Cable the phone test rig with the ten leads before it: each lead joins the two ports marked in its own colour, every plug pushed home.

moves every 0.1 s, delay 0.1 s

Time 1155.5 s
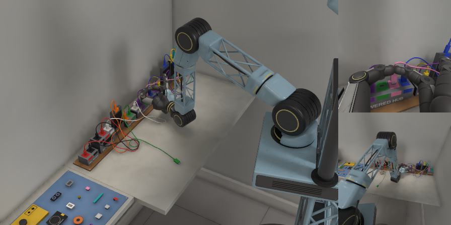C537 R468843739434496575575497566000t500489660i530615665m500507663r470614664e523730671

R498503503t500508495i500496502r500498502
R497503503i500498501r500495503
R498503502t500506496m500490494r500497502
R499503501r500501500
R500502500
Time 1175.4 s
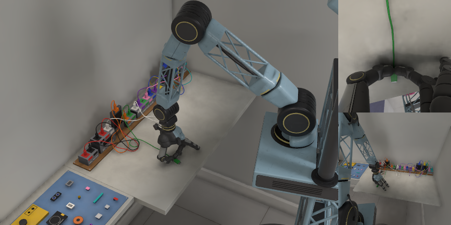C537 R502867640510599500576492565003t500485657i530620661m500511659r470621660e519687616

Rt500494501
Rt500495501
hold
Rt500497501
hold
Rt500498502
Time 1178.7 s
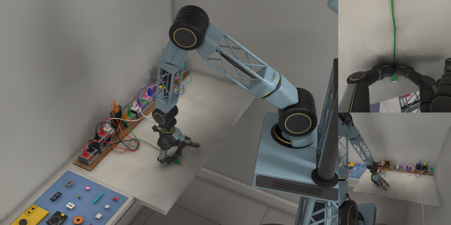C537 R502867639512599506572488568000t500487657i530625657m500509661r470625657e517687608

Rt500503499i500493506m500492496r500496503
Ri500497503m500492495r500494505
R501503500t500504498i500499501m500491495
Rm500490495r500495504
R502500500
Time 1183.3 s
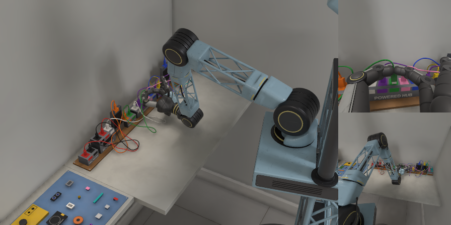C537 R468841730420493560560501580000t500487658i530617663m500507661r470618662e511734657

Rm500494497r500499501
Ri500499501r500498501
Ri500498501r500497502
Ri500499501
Ri500499500r500499501
Ri500499501r500499501
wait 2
R497502502500500501500
R494504504501499501500i500501499
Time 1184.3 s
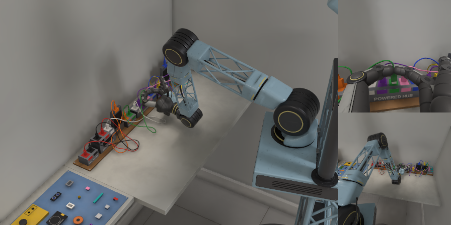C537 R468841730421493560560502580000t500487658i530615665m500507661r470615665e511735657

R492505505501499501500
R492504505501499501500
R495504503i500499500
R497504502
R498503501
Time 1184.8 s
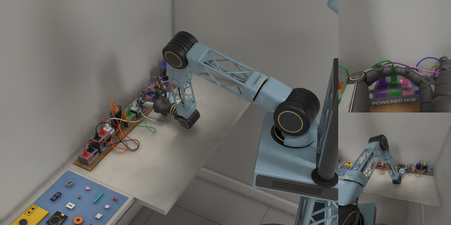C537 R464844732420491559559502581000t500487658i530615665m500507661r470615665e510739658

R498502501
R499502501
R499501501
R499501501t500504498i500499501r500499501
R500501500m500493496r500498501
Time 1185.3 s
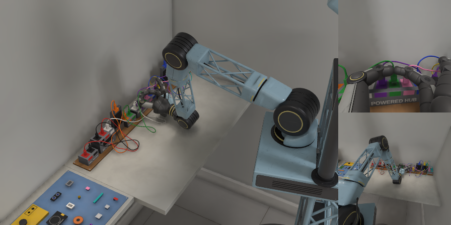C537 R463844733420491559559502581000t500487658i530615665m500507661r470615665e510739658

R500502500t500505497m500492495
Ri500499501
R500501500t500506497i500499501m500490494r500499501
hold
Ri500499501m500489493
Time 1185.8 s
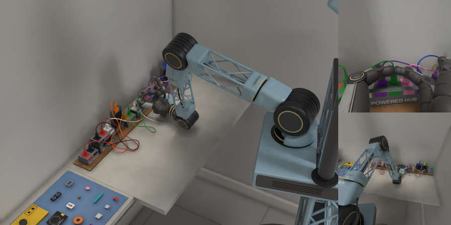C537 R463845733420491559559501580000t500487658i530613666m500507661r470614665e510740658

Rt500507496m500488493
Rm500487492r500498501
Rt500508496i500499500
Rt500509495m500486491
Ri500499501m500485490r500498501
hold
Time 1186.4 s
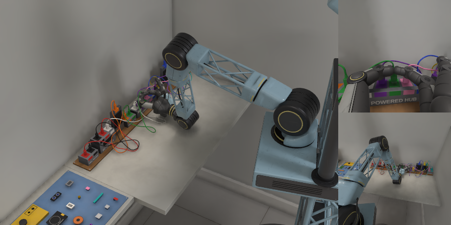C537 R463845733420491559559502580000t500487658i530612667m500507661r470613666e510740658

R500501500500500499500t500510494i500498501m500484489r500498502
R501501500499500497500
R501501500499500495500t500511493m500482488r500497502
R502501500499501495500i500499501
R502501500499501495500t500512493m500481487
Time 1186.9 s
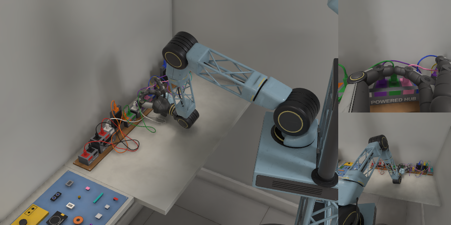C537 R463845733420495560560500580000t500487658i530610668m500507661r470610668e510737657

R502501500498501495500i500498502m500480486r500498501
R502501500498501495500t500513492i500498501m500479485r500498501
R502501499499501495500
Rt500514491i500498501m500478484r500498501
R502502499500500498500
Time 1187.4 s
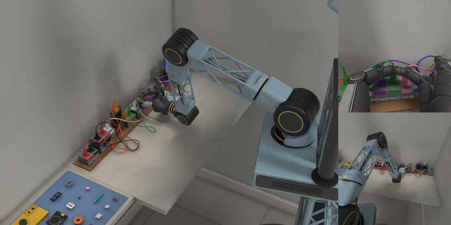C537 R464845733421502561561497579000t500487659i530607670m500506661r470607670e510732655

Rt500515490i500498501m500476483r500498501
hold
Rt500517489i500498501m500475481r500498502
hold
Rt500518488i500498501m500474479r500497502
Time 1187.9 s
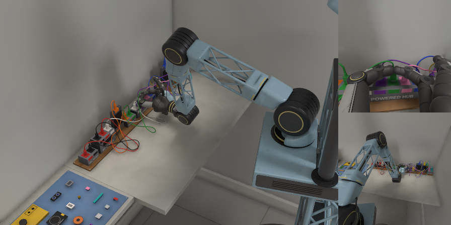C537 R464845733421503561561496579000t500487659i530605671m500506662r470605671e510732655

hold
Rt500519487i500497502m500472478
hold
Ri500498501m500471477r500498501
R502504500t500520486i500498501m500470476e498502498
R502506500e498504499
R502508500t500521485i500498501m500469474r500498501e497505498
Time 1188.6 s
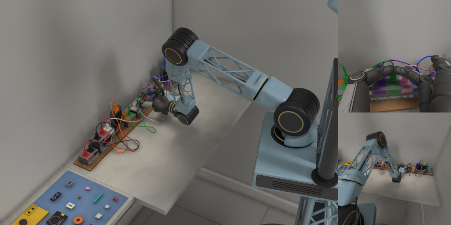C537 R464845733421503561561496579000t500487659i530601673m500506662r470601673e510733655

R502509501e498506500
R503509500t500522485i500498501m500468473r500497501
R503509500
Rt500523483i500498501m500467471r500498501
hold
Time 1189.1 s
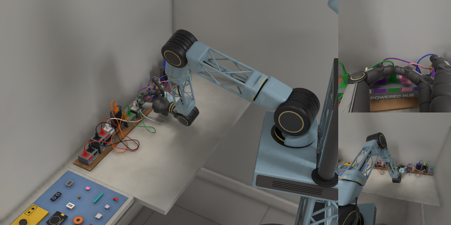C537 R464846733420502561561496580000t500487660i530599674m500506662r470598674e509735655

Rt500524482i500497501m500465469r500497501
hold
hold
hold
hold
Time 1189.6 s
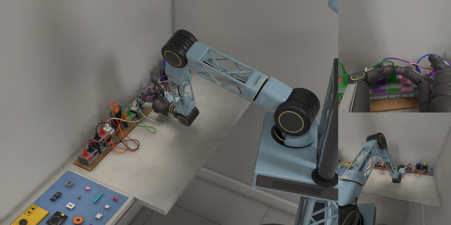C537 R464846733420502561561496580000t500487660i530595676m500506662r470597675e510735655

R502510499
R502511499
Ri500499501r500497502
hold
R502509499
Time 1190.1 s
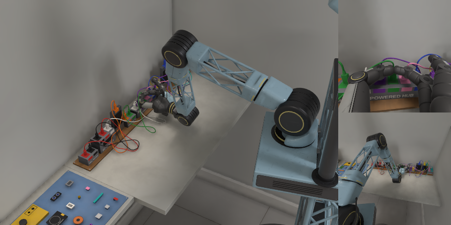C537 R464846733421502561561496579000t500487660i530595676m500506662r470597675e510735655

R502506499
R502503499499501497500
R502501499
R502500499
R501499499
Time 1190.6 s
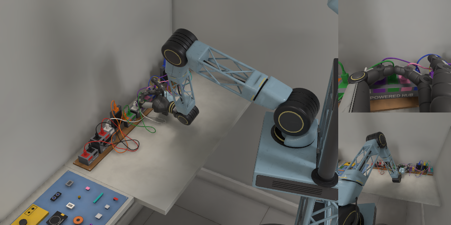C537 R464846733421504561561496579000t500487660i530595677m500506663r470596676e510733655

hold
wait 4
Rt500522483i500503498m500468472r500501499
R502500499t500511491i500514492m500483485r500513493
R505500497t500498496i500524485m500503495r500517490
R509499494t500493498i500521487m500511498r500522486
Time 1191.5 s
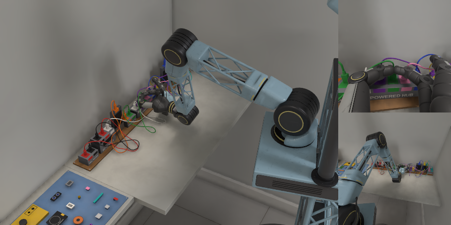C537 R464846733421504561561496579000t500487659i530607669m500507661r470606670e510733655

R514498490t500493499i500514490m500512498r500518487
R517495488i500509493m500509501
R519493487t500498500i500506495m500503500e500491496
R521491486r500502498e500490495
R522490485500500500500e501490496
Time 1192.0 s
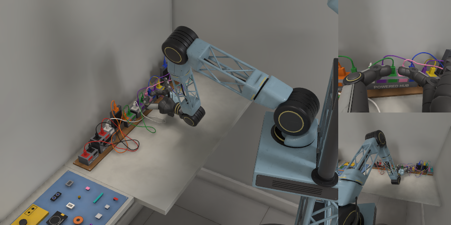C537 R473843727421505561561495579014t500481658i530624658m500517660r470624658e510729653

R522490485
R519490487
R516492489
R511494492
R507496495
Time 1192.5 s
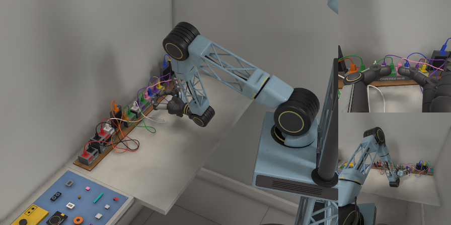C537 R483839720421505562561495579014t500481658i530624657m500517660r470624657e511725652

hold
hold
hold
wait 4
Rt500496500m500504500
Rt500493500m500507500
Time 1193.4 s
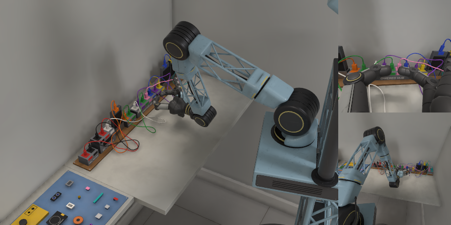C537 R483838720421505562561495579015t500480658i530624657m500518660r470624657e512724653

Rt500490500m500510500
Rt500488501m500511500
Rt500488501m500511501
Rt500488506m500512506
Rt500488511m500512511
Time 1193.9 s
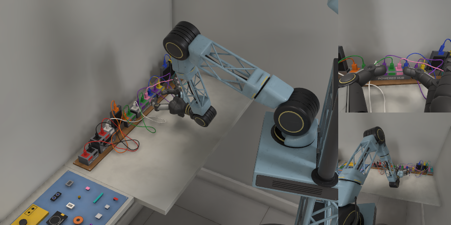C537 R483838720421505562561495579046t500465659i530624657m500534662r470624657e512724653

Rt500489514m500512515
Rt500489512m500510512
Rt500490508m500510507
Rt500490504m500509503
Rt500490501m500510501
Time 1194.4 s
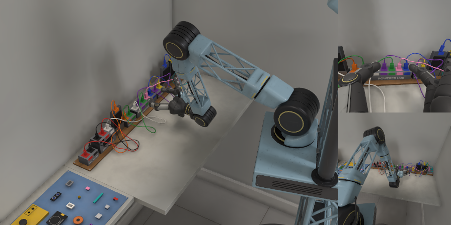C537 R483838720421505562561495579082t500447676i530624657m500552678r470624657e512724653

Rt500489499m500511500
Rt500489499m500510500
hold
Rt500495500
hold
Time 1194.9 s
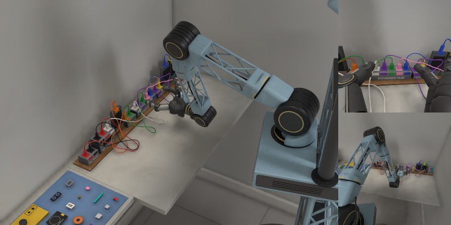C537 R483838720421505562561495579108t500434676i530624657m500565679r470624657e512724653

hold
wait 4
R501492501t500507500m500498500
R502484502499500500500t500510500m500494500
R501480505496502499500t500512500m500491500e508473493
R500480508492504499500m500489500e511465491
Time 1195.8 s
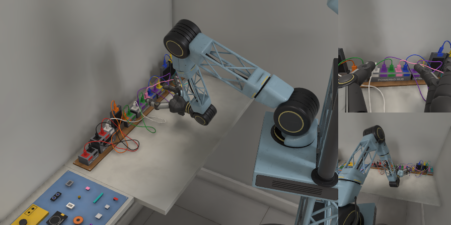C537 R484834720422506562562496579099t500439676i530624657m500561678r470624657e514718651

R497481511488507498500t500505500m500489500
R497482514485509498500t500504500m500489498
R497487513482510497500t500505500m500489492
R496492511480511497500t500507499m500489488
R496495509479512497500t500509494m500490485
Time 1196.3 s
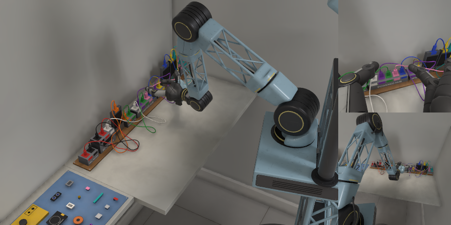C537 R483827727431525569572513568073t500447676i530624657m500543673r470624657e524696647

R496496509478512498500t500510489m500490489
R496496509478512498500t500511485m500490494
R496497509479513498500t500511487m500497498
R495497509479513498500t500509491m500497499e519478493
R495498509478513498500t500506496m500498500e517482496
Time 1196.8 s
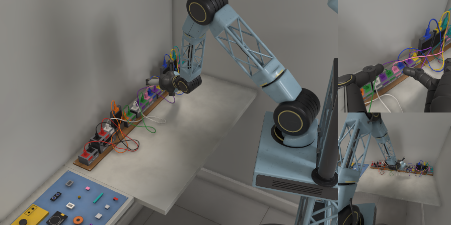C537 R481826732448552568586532540043t500464660i530624657m500530660r470624657e536681644

R496499510478513498500t500504499
R497499510479513498500t500498505i500498502m500492497r500498502
R496500509479513498500t500493504i500501500m500499500r500501500
R495500509479513498500t500497500
R495502510479513498500t500501498
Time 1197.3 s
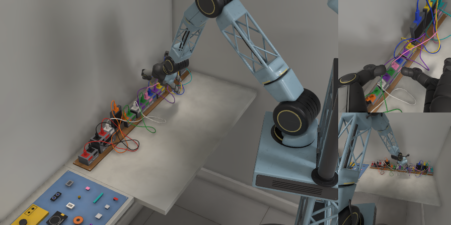C537 R479826736465577554592539504038t500465660i530625657m500525659r470625657e542677646

R495503511479513498500t500503498
R495503511479513498500
R495503512480512498500t500503499
R494505512480512497500t500504500e493522520
R493507512481511497500t500503500
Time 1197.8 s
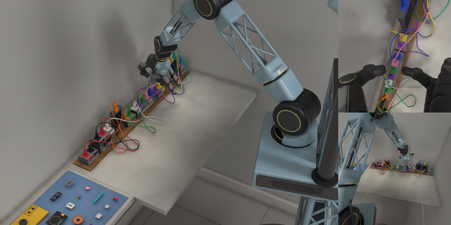C537 R476828742478593529590531469037t500468658i530624658m500527660r470624658e539685653

R492509512484509497500
R493510511487507497500
R493510508492504498500
R494509506496502500500
R497506503
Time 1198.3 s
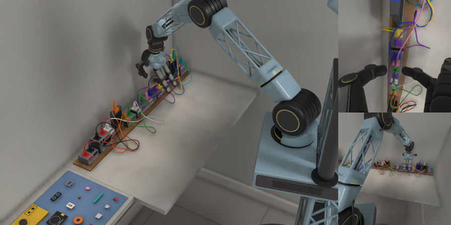C537 R472833746485599509586517451034t500470658i530624658m500527660r470624658e534697662

R499502502
hold
hold
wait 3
R499505500501500500500
R497511501501500501500
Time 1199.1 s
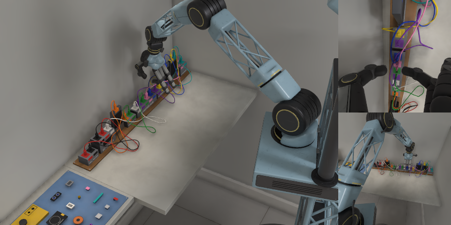C537 R471834747485598509585518451034t500470658i530624658m500527660r470624658e534698662

R497517501501500501500
R499520501
R500521499
R500521499
R500520500
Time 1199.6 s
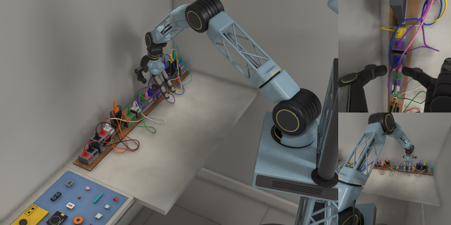C537 R471844747484598510585519451034t500470658i530624658m500527660r470624658e532704665

R500518500
R500515500
R500512500
R500508500
R500506500
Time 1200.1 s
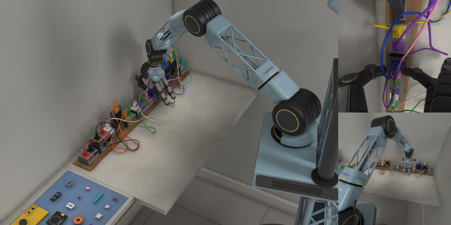C537 R471852747484598510585519451034t500470658i530624658m500527660r470624658e531708667

hold
R500501500
hold
hold
R500500500
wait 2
Rt500503500m500497500r500501499
Rt500504500m500495500
Rt500504500m500495500
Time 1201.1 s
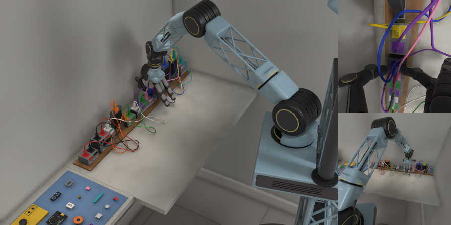C537 R471853747484598510585519451032t500471658i530624658m500526660r470624658e530709667

Rt500504500m500496500
Rm500497500
Rt500503500
Rt500503498i500499500m500492497r500500499
Rt500500499i500501499m500499500r500501498
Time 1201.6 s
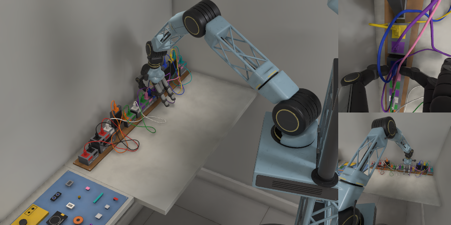C537 R471853747484598510585519451022t500476658i530624658m500520660r470623658e530709667

Rt500503500m500498501
Rt500504501m500497502
hold
Rt500505500m500495500
Rt500505500m500494500
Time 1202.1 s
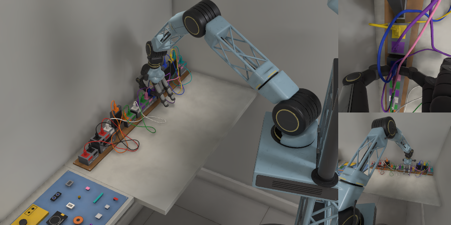C537 R471853747484598510585519451012t500480658i530623659m500515661r470619662e530709667

Rm500498500
Rt500500499m500498499
Rt500507495i500499500m500485491r500503497
Rt500515490i500496503m500474481r500499500
Rt500520486i500493506m500467474r500496503
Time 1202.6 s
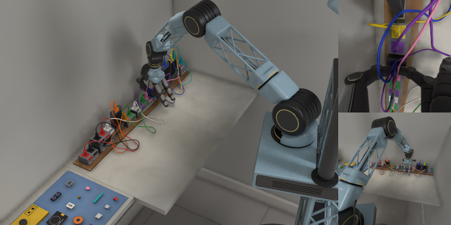C537 R471854747484598510585519451005t500485657i530618662m500513660r470617664e530709667

Rt500519488i500494505m500466474r500495504
Ri500495504r500496503
Ri500495503
Rt500518488i500496503r500498501
Rr500498501
